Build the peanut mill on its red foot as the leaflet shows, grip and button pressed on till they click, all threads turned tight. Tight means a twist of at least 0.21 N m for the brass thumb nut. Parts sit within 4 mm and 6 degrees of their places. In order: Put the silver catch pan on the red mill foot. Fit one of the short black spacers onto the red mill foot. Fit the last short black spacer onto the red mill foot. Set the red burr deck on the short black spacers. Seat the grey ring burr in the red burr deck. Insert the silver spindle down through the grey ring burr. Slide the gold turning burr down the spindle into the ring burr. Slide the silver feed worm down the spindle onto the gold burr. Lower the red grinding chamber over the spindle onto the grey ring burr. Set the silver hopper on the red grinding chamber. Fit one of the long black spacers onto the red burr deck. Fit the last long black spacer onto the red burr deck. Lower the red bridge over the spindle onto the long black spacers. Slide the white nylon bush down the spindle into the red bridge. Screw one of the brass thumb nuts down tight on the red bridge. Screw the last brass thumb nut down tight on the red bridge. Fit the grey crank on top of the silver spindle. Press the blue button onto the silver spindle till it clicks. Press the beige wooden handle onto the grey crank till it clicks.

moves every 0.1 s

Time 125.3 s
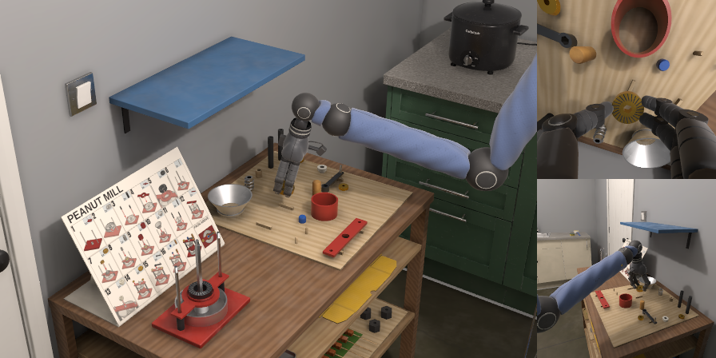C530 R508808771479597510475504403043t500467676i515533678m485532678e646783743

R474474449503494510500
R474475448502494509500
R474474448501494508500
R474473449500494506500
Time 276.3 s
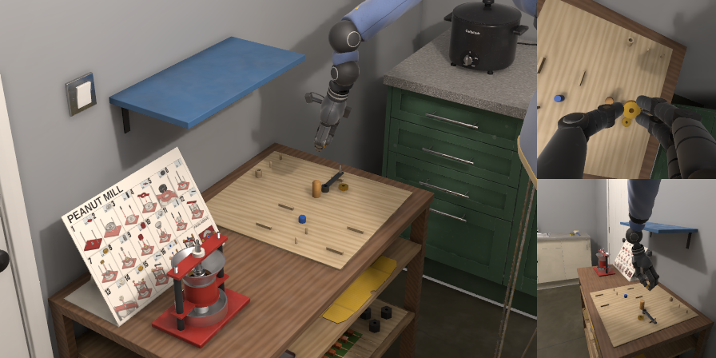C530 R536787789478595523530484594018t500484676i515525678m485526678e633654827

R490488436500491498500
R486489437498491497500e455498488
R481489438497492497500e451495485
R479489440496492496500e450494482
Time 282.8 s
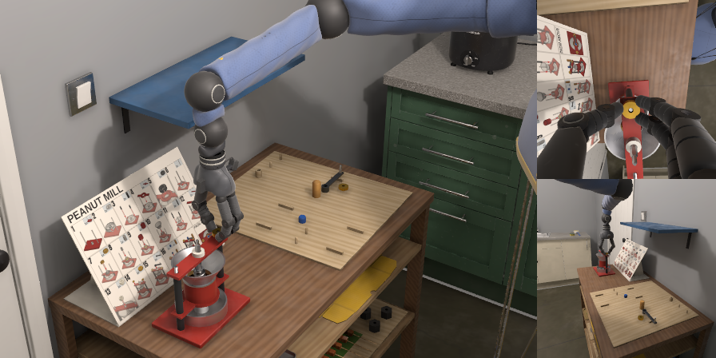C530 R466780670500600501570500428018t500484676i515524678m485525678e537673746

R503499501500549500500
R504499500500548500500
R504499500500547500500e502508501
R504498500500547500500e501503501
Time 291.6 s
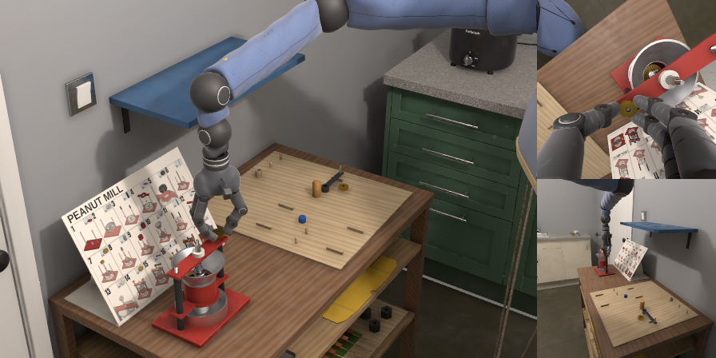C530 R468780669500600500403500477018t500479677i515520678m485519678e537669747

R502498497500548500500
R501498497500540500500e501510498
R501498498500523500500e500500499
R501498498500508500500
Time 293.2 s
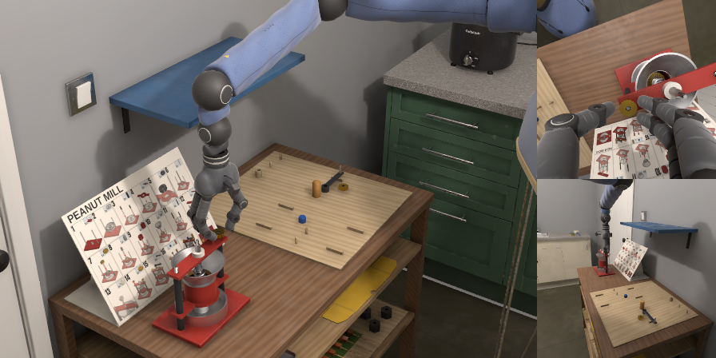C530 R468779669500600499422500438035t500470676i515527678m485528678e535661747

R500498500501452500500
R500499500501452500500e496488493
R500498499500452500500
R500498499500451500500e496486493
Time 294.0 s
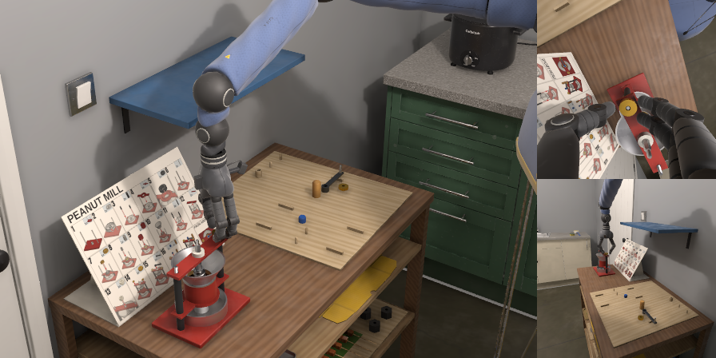C530 R467779669500600500556500417035t500470676i515527678m485528678e533648742

R501498498500450501500
R501498498501451500500
R501498498501451500500e496483487
R501498498500450500500
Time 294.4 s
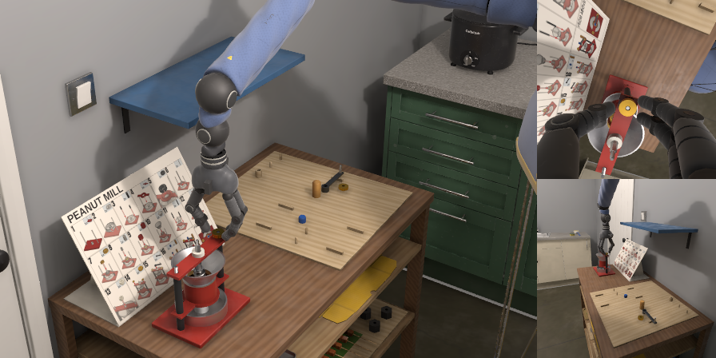C530 R467779669500600500598500479035t500470676i515527678m485528678e532640738

R501498498500449500500
R501498498500448500500
R501498498500448500500e497481485
R502499498500449501500
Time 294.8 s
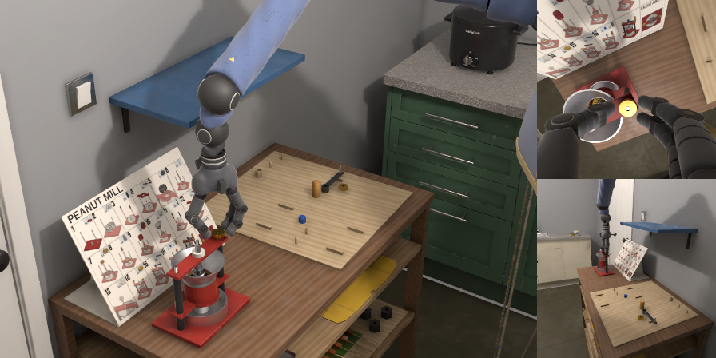C530 R467779669500600500584500555035t500470676i515527678m485528678e531631733

R502498497500448501500
R503499498500448500500
R502498498500449500500e497482479
R502498499501448500500
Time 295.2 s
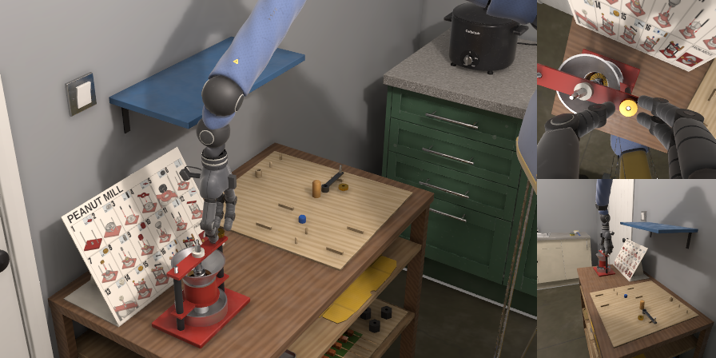C530 R467779668500600500519500598035t500470676i515527678m485528678e530622726

R502498499501449500500
R502500499500452500500
R503501500500453500500e499495490
R502501500500453501500e499501496
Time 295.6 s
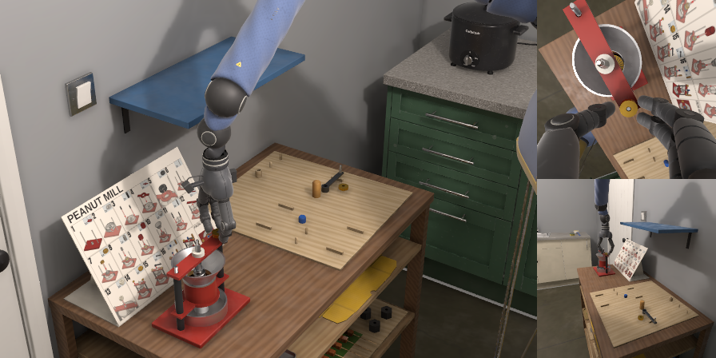C530 R468780668500600500448500585035t500470676i515527678m485528678e530616718

R502501500500456500500e498506498
R501500500500473500500
R501499499500491500500
hold
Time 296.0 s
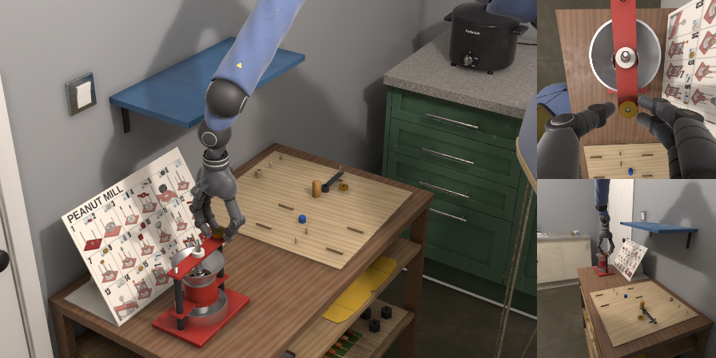C530 R468780669500600500422500563035t500470676i515527678m485528678e530615718

hold
R501498499500501500500t500504500i500496500m500496500e499509505
R501498499500503500500i500495500m500495500e499512508
R501499500500504500500t500504500m500495500e498512505
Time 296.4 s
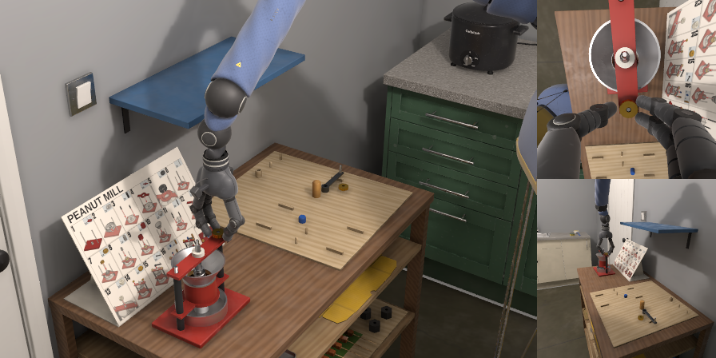C530 R468780668500600500424500565028t500473676i515524678m485525678e530617720

R501499499500506500500t500504500i500495500m500495500
R501499499500511500500t500504500i500495500m500495500
R501498498500517500500t500504500i500495500m500495500
R501498498500529500500t500501500i500501500m500499500
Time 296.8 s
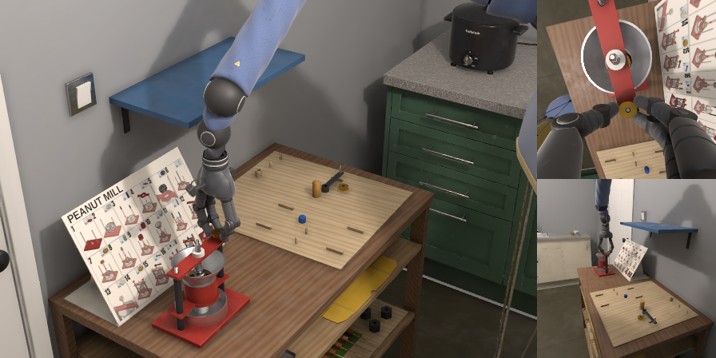C530 R468780668500600500440500580021t500477677i515520678m485522679e530619722

R501499498500541500500t500504498i500497498m500495498
R501499499500548500500t500508497i500493497m500492497
R501499499500551500500t500512495i500489496m500488495
R501498499500552500500t500511496i500490497m500489496e500521511
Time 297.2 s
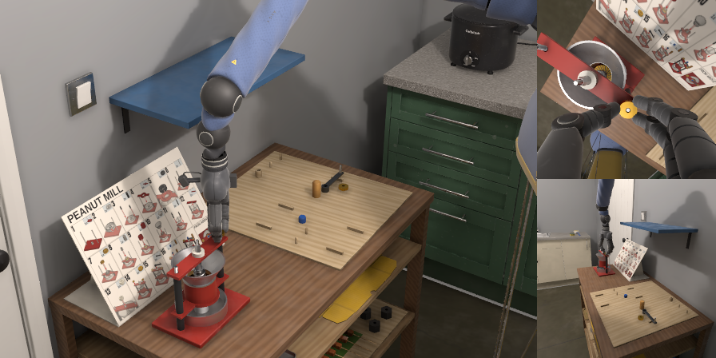C530 R467781668500600499510501600018t500479675i515519677m485520678e531628730

R501498498500551500500t500511496
R501498498500551500500
R501498499500551500500
R501498499500550500500
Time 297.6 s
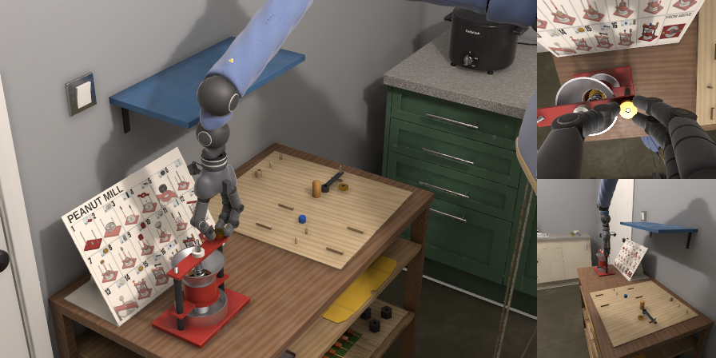C530 R467781669500600500577500564018t500479676i515519677m485520678e531637736

R501498499500550500500
R501498499500551500500e501520506
R501498499500550500500
R501498499500550500500
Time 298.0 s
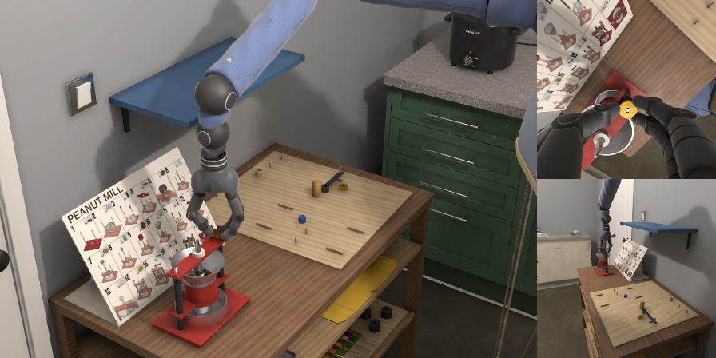C530 R467781669500600500600500492018t500479676i515519677m485520678e532645740

R501498499500551500500
R501498499500551500500
R501498499500550500500e501515502
R501498499500549500500
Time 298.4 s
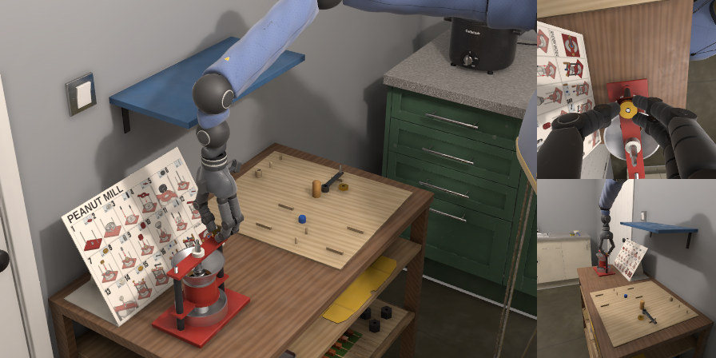C530 R467781669500600500573500431018t500479676i515519677m485520678e534653743

R501498499500548500500
R501498499500548500500
R501498499500549500500e503516503
R501498499500549500500
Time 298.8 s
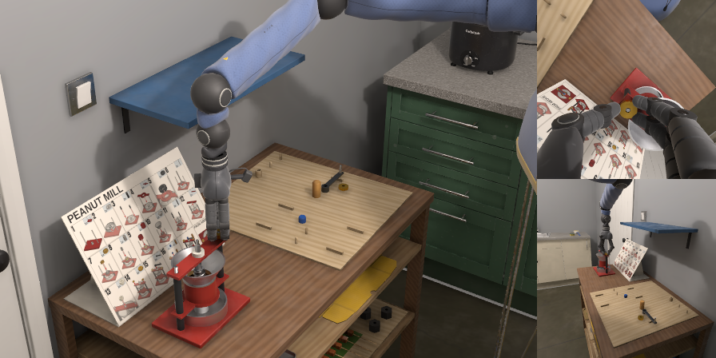C530 R467781669501600500507500400018t500479676i515519677m485520678e535660745

R501498499500548500500
R501498499500548501500e502513502
R501498499500549501500
R501498499500549500500
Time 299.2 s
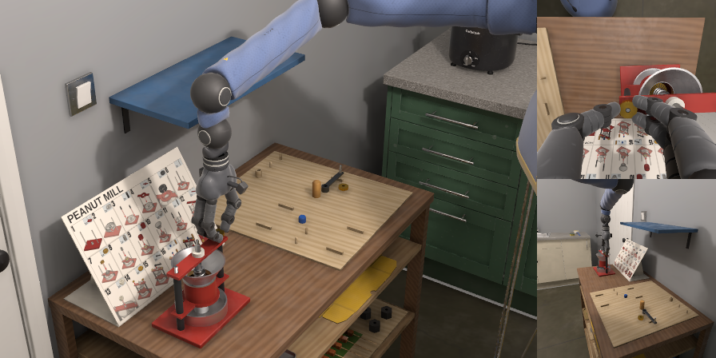C530 R468781669500600500438500421018t500479676i515519677m485520678e536666747

R501498499500548500500
R501498499500548500500e502512500
R501498499500549500500
R501498499500549500500
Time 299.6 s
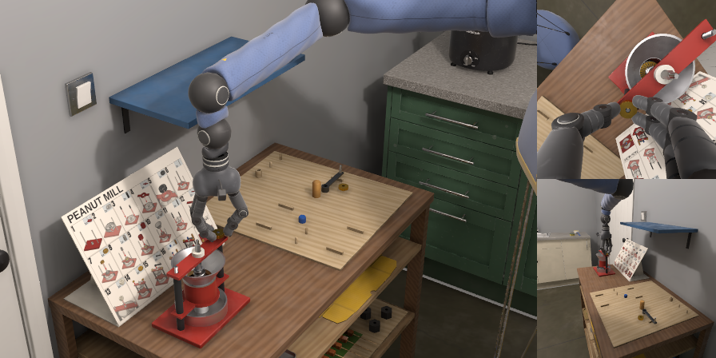C530 R468781669500600499400500493018t500479676i515519677m485520678e537671747

R501499499500546500500e501511498
R501498499500531500500
R501498500501513500500e499496498
hold
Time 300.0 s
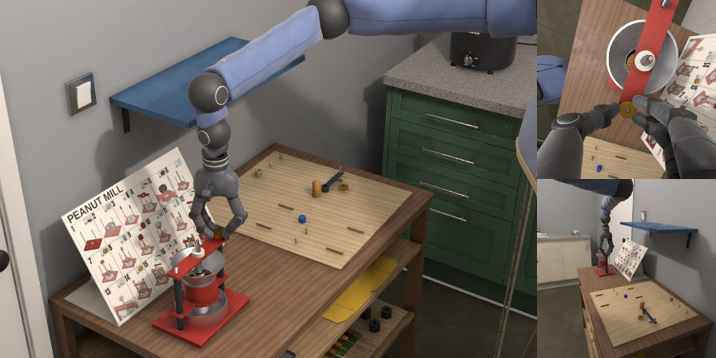C530 R468781668500600500405500531018t500479676i515519677m485520678e537673747

hold
R502498500500499500500t500509497i500493498m500492498e499495499
R502497500500497500500t500503499i500497499m500497499e498490499
R501496500500489500500t500499500i500501500m500501500
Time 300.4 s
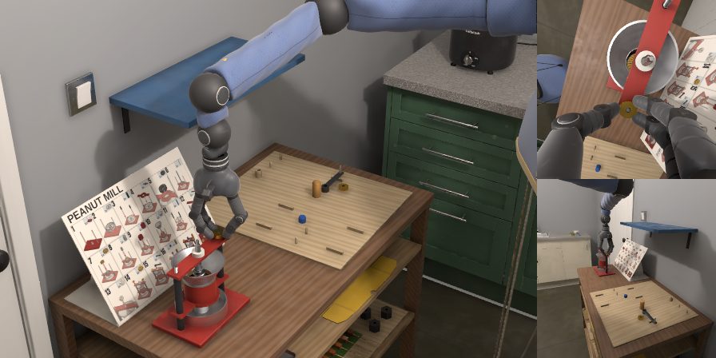C530 R468781668500600499404500527019t500478676i515519678m485521678e537670747

R501496499501480500500t500498500i500502500m500502500
R501495500501468501500t500497500i500503500m500503500
R501495500500457501500t500496500i500503500m500504500
R501496500500453500500t500495500i500506500m500505500e497486497
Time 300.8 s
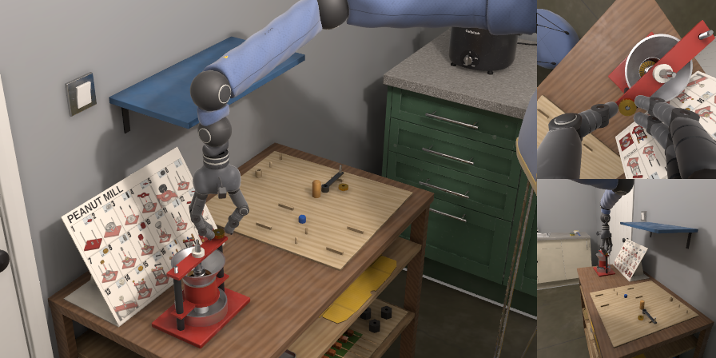C530 R468779669500600500403500475027t500474676i515523678m485524678e536667747

R501498500500452500500e496484496
R500498499500452500500i500504500m500503500
R501499500501453500500
R500497499500453500500
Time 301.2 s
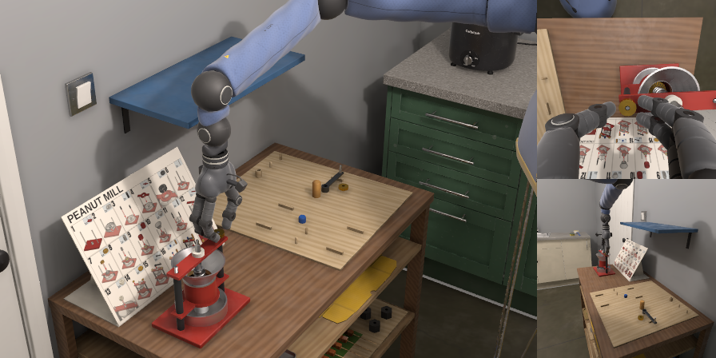C530 R468779669500600500445500417034t500471676i515528678m485528678e535660746

R500498499500452500500t500499501e496489494
R500498499500452500500
R500498499500452500500e495486492
R500498498500452500500
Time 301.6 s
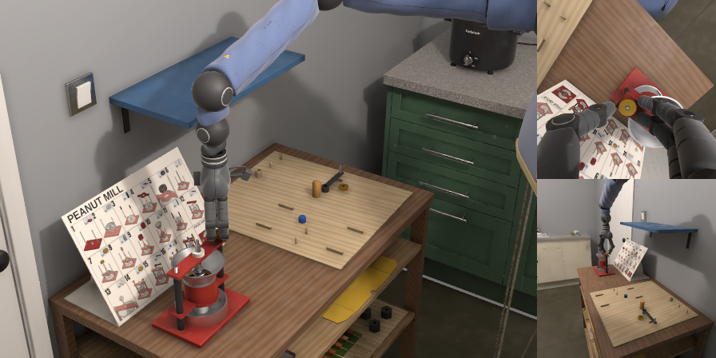C530 R467779669501600500506500400035t500470677i515528678m485528678e534654744

R500498499501451501500
R501499499500450501500e497486492
R500498499500450500500
R500498498500451500500
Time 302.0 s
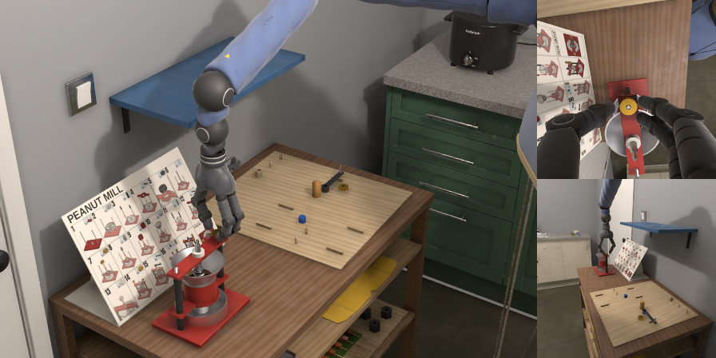C530 R467779669500600500579500439035t500470677i515528678m485528678e533646741

R502500497500451500500e496486488
R500497498500450501500
R501498498500450501500
R502498498500450500500
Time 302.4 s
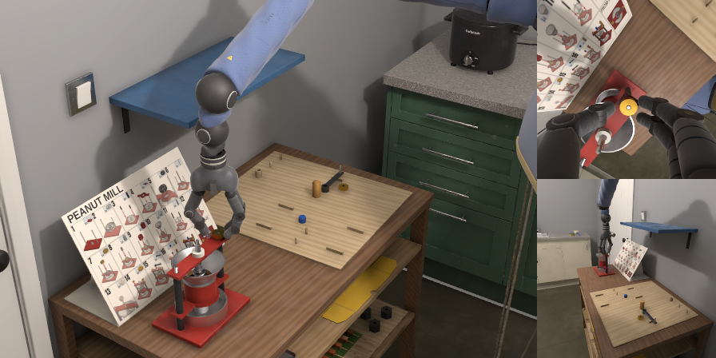C530 R467779669500600500599500510035t500470677i515528678m485528678e532639737

R502498498501450500500e496483484
R501498498501449500500
R501498498500448500500
R502498498500448500500e498482485
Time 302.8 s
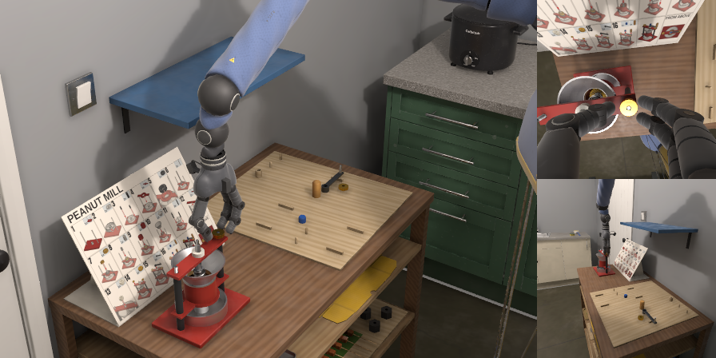C530 R467779668500600500563500578035t500470677i515528678m485528678e531630731

R503498499500449501500
R503498498500448500500
R502499499500448500500e497484479
R502500498500448500500
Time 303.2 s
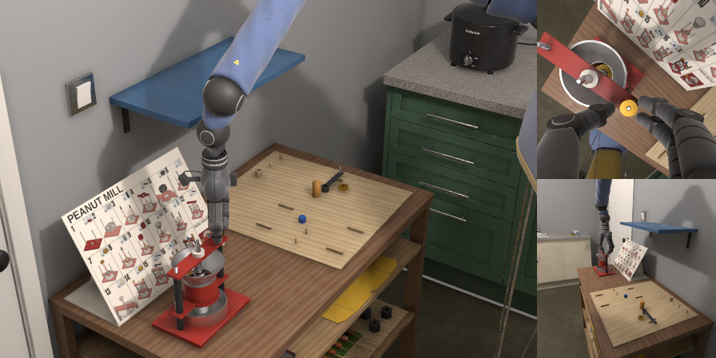C530 R467779668500600500489500599035t500470677i515528678m485528678e530621723

R502501499500449500500
R503501500500451500500e498494486
R502500501500456501500e499500495
R501500500500473500500
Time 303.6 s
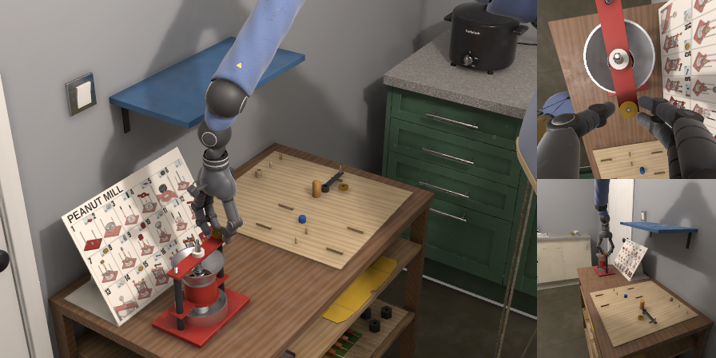C530 R468780668500600500428500569035t500470677i515528678m485528678e530615718

R501499500500491500500
R501498498
hold
hold
hold
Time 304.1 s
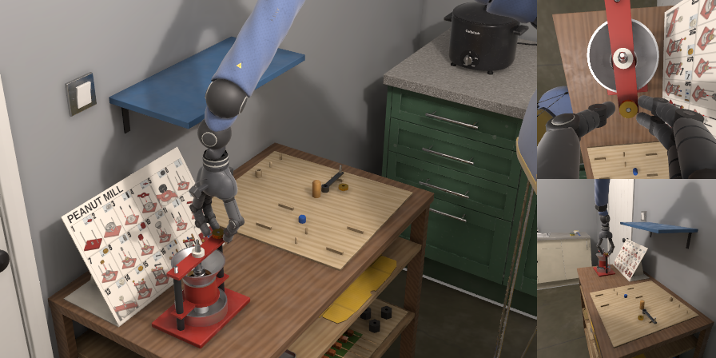C530 R468780668500600500426500567035t500470677i515528678m485528678e530615717

R501499499500501500500t500506500i500495500m500495500e498511504
R501499499500502500500e499512508
R501499500500504500500t500506500i500495500m500495500e499510506
R501498499500506500500t500506500i500495500m500495500e499508504
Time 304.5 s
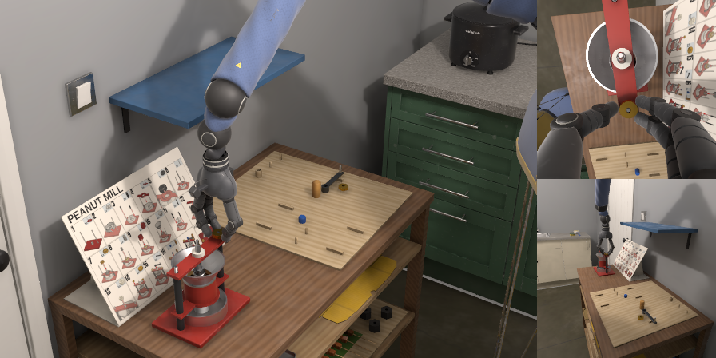C530 R468781668500600499428501569025t500476677i515523678m485524678e530618720

R501498499501511500500t500506500i500495500m500495500
R501498498501517500500t500503500i500495500m500495500
R501499498500529500500t500504498i500498499m500498499
R501499499500541500500t500508496i500495497m500493497
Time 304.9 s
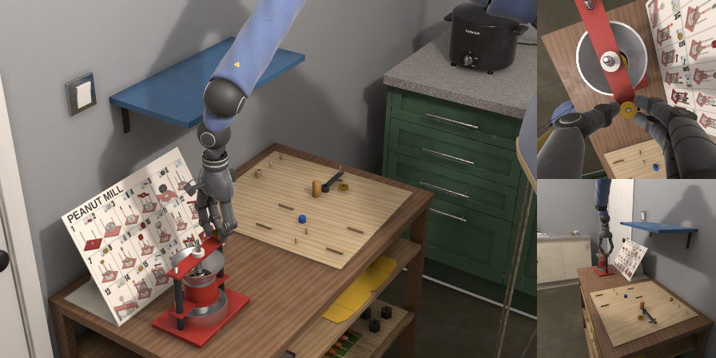C530 R468780668500600500451500587020t500478677i515521679m485522679e530621723

R500499499500548500500t500513494i500491496m500489495
R500499499500551500500t500514495i500489497m500488496
R500498499500552500500i500490497
R501498499500551500500e501522513
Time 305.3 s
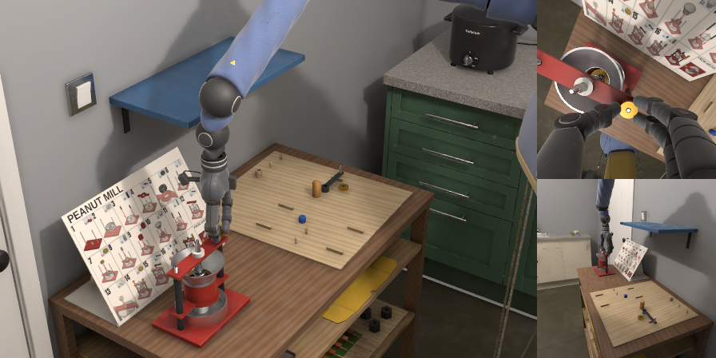C530 R467781668500600500525500597018t500480676i515520678m485521678e531631731

R501498499500550500500t500513495
R501498499500551500500
R501498499500551500500e501521508
R501498499500550500500
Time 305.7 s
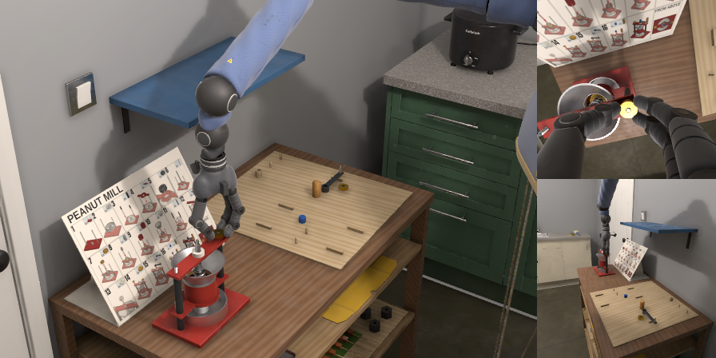C530 R467781669500600500585500552018t500480677i515520678m485521678e531639736

R501498499500550500500
R501498499500550500500
R502498499500551500500
R502498498500550500500e501519505
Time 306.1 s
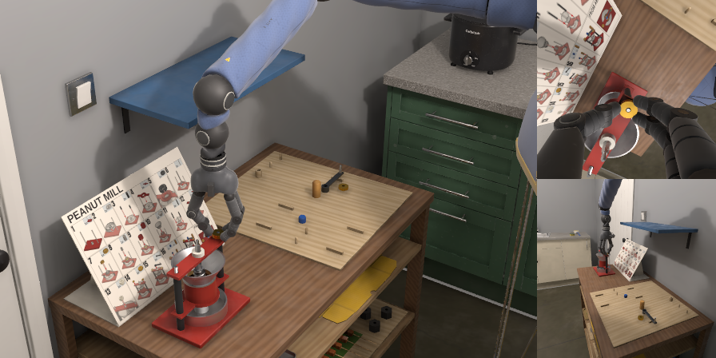C530 R467781669500600500597500477018t500480676i515520678m485521678e533648741

R502498498500549500500
R502498498500548500500
R501498498500548500500e500517501
R501498498500548500500
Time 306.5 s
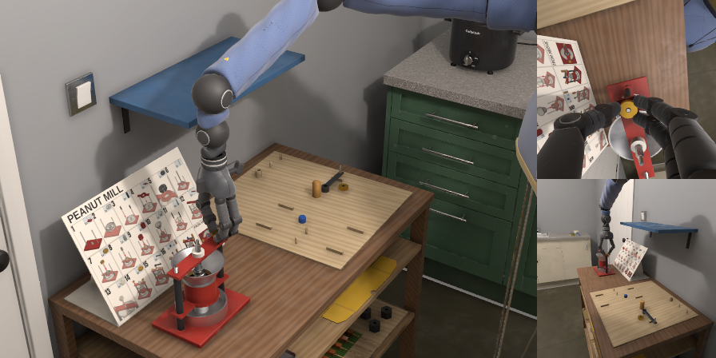C530 R467781669500600500564500423018t500479677i515520678m485521678e534655744

R502498498500548500500
R501498498500549500500e503516503
R501498498500549500500
R501498497500548500500
